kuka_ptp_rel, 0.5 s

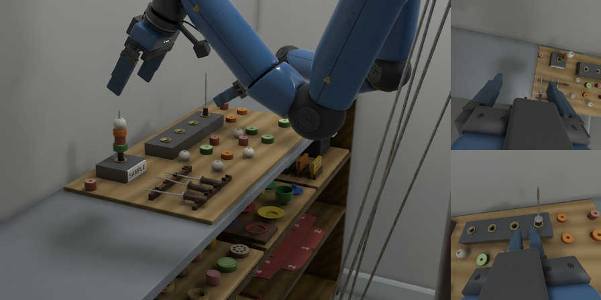R joints 40 -6 95 39 -45 -49, 504 -439 111, 82 -10 -57, -13 -99 -1, 18. L joints -12 13 122 0 -105 0, 549 117 308, 49 -10 -87, -21 -98 0, 94. Torso joints 803. Base. Camera 108 1289 651, 20 -91 -36, -97 -22 2

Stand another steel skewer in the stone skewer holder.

R: PTP_REL {A1 -14.02, A2 -7.26, A3 13.77, A4 -25.69, A5 -17.51, A6 28.48}
L: PTP_REL {A1 -0.03, A2 -0.03, A3 0.08, A4 -0.02, A5 -0.03, A6 0.01}
